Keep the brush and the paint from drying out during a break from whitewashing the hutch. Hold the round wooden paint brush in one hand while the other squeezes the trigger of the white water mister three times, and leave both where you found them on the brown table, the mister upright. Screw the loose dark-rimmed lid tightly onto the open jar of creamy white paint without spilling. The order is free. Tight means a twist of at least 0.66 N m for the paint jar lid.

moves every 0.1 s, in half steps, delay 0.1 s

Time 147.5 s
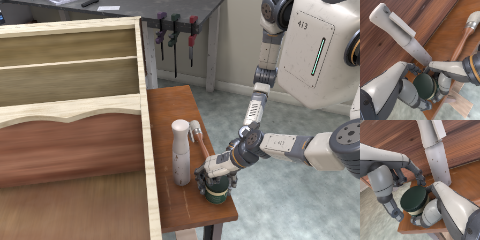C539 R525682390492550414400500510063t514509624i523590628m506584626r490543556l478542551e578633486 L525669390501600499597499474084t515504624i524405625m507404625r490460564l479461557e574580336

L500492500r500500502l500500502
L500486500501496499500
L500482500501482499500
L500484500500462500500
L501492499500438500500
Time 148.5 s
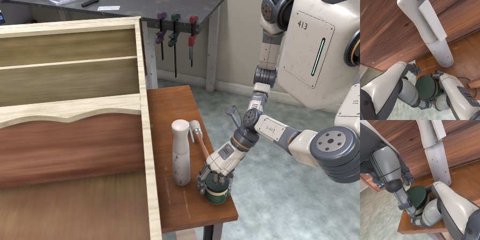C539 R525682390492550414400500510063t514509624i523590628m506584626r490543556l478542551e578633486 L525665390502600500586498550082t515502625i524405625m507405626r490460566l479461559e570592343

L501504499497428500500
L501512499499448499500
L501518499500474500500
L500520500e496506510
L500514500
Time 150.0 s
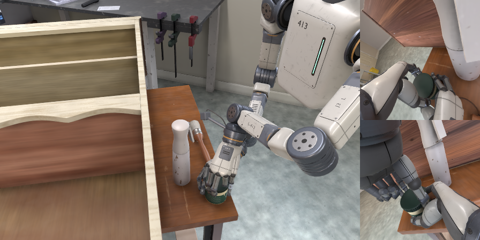C539 R525682390492550414400500510063t514509624i523590628m506584626r490543556l478542551e577633485 L526669390501600499547500588069t515497624i524413625m506413626r490460566l479461559e565601354

L500500500500506500500t500498500i500499500m500501500
L500500500500510500500t500480500i499508500m500507499r500500499l500500499
L500500500500518500500t501463495i499518498m500516496r500500497l501500497
L500500500500530500500t502452489i498524497m499523494
L499500499500554500500r500500497l501499497
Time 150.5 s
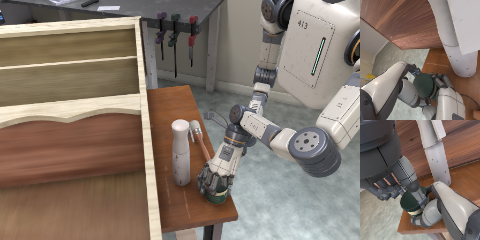C539 R525682390492550414400500510063t514509624i523590628m506584626r490543556l478542551e577633485 L526669390501600499557500582064t516494624i524415625m506416625r490460564l479461557e566600353

L497500500501576499500t503453488i498525496m500524494r500500497e516456452
L497500500501586499500r500500497l500500498
L499500501501588499500r500500497l500500498e526450451
L499498501501590499500
L499498501503586500500r500499497l500499498e520450466
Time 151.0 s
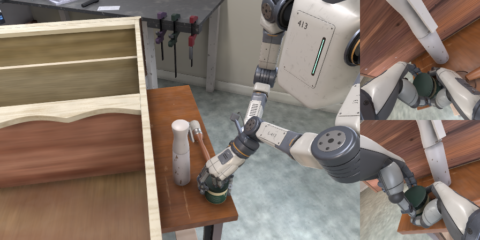C539 R525682390492550414400500510063t515509624i523590628m506583626r490543556l478542551e578633486 L525669390502600498598499522063t516493625i524415625m506416625r490460560l479460554e571590341

L499498501503568500500
L499498501501550499500e513480485
L500498503501526499500t502453488r499499499l500499499
hold
hold
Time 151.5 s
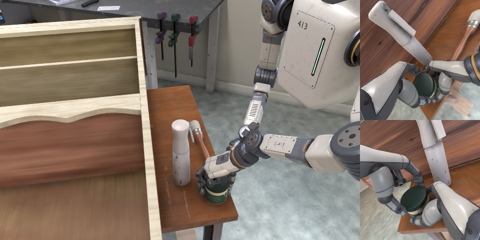C539 R525682390492550414400500510063t515508624i523590628m506583626r490543556l478542551e578633486 L525670390501600498597498475063t516493625i524415625m506416625r490458557l478459552e575582336

Lt501464493i499519498m500518496r500499499
L501498501500502500500t500487500i500506500m500506499r501500500
Lt500501500i500499500m500499500r500501500
Lt500503500i500497500m500497500
Lt500504499i500495500m500495500
Lt499511499i500488500m500488500r500501504l500501504
Lt499507500i500492500l500501503
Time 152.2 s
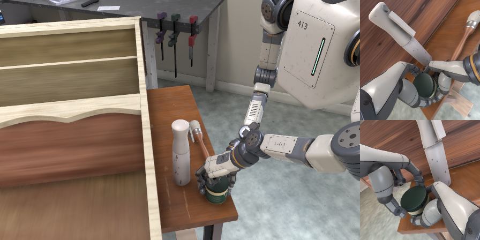C539 R525682390491550414400500510063t514509624i523590628m506584626r490543556l478542551e578633486 L525669390501600499597498474071t517497624i524411625m506412625r490459557l478459551e575582335

Lt499502500i500499500m500497500r500499505l501503504
Lr500500505l501502503
Lt499497500l501501503
L500498500r500500502
L500492500r500500502l500500501
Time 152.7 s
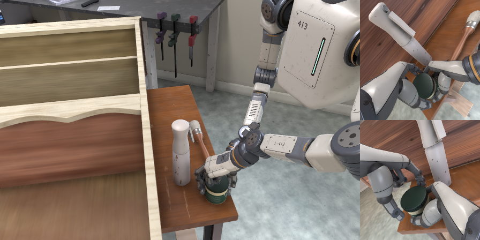C539 R525682390492550414400500510063t514509624i523590628m506584626r490543556l478542551e578633486 L525669390501600499597498474082t516502624i524405626m506405625r490460564l479462557e575581335

L500486500500496500500l500500501
L500484500500480500500
L500484500503462500500l500499501
L501490499500440500500e494530513
L501496499500420500500e477540528
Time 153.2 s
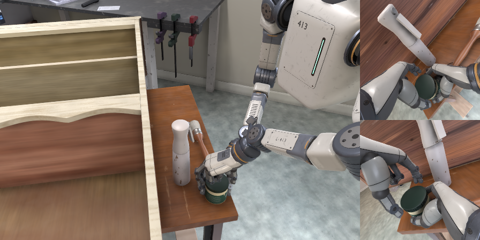C539 R525682390492550414400500510063t514509624i523590628m506584626r490543556l478542551e578633486 L525666390501600499599499488081t515501624i524405626m506405625r490460566l478461559e576582335

L500500503500412500500
L501502501497412500500
L503500500497414500500e467548554
L503500500497414500500
L501504499499430499500
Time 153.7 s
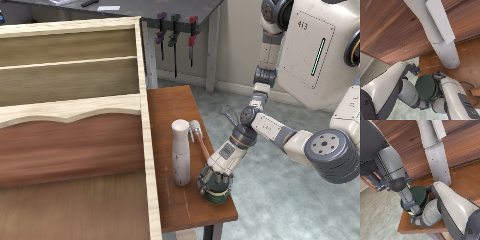C539 R525682390492550414400500510063t514509624i523590628m506584626r490543556l478542551e578633486 L525665390501600500577499563081t515501624i524405626m506405625r490460566l478461559e569595346

L501510499499452499500
L501518499499476501500
L501522499500492500500
L500516500t501502500
hold
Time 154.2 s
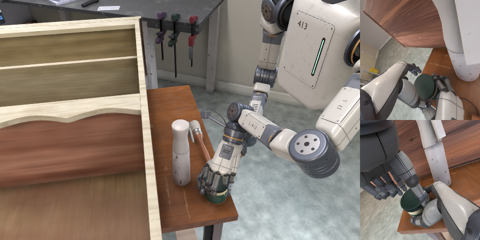C539 R525682390492549413400500509063t514509624i523590628m506584626r490543556l478542551e578633486 L526668390501600500547500588080t515499624i524405626m506405625r490460566l478461559e567602354

L501502501
Lt501504500
Lt500497500i500504500m501505500
L501502501499502501500
Li500504500m500505500
Lt499497500i500504500m500505500
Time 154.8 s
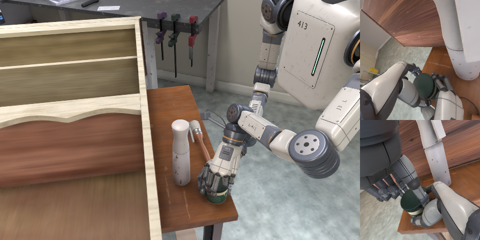C539 R525682390492549413400500509063t514509624i523590628m506584626r490543556l478542551e578633486 L526669390501600500548499588073t516496625i524408626m507409625r490460566l478461559e567603354

L500502497497502500500t499496500i500504500m500505500
Lt500501500i500504500m500505500
L500500500499502501500t499500500i500499500m500501500e496492499
L500500500500504500500t500482499i499507500m500507499r500500498l501500499
L500500500500510500500t501463495i499516499m499515497r500500497l501500497
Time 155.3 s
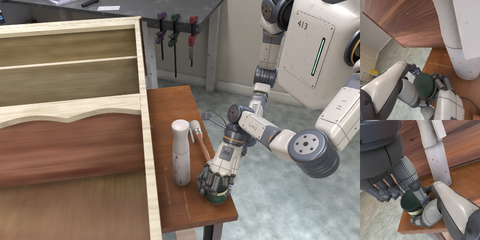C539 R525682390492550414400500510063t514509624i523590628m506584626r490543556l478542551e578633485 L526669390501600498549501587069t516496625i524412626m506414626r490460566l478461559e566602354

L500500500500518500500t503453489i498523498m499522495r500500497
L499500499500530500500r500500497l501500497
L497500500500554500500t502454488i499526497m500524494r500500497
L497500500500578500500t501454488m501524494r500500497l500500498e517458451
L497500500501588499500t499454487r500500497l500500498
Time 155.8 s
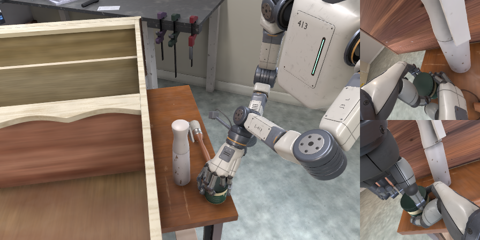C539 R525682390491550414401500510063t515509624i523590628m506584626r490543556l478542551e578633485 L526669390501600498570501572063t518492625i523413625m505415625r490460562l479461555e568599350

L499500501501590499500e526448451
L499500504503592500500t491454487m501522494r500499497l500499498
Rt496546487i501490500m501477495 L500502508503588500500t483454487i501528496m502520495e518452468
R500500500500500500500 L500500500499478501500t479454487m503519495e492512512
Rt493545487i501491500 Lt477454487r499499499l500499499
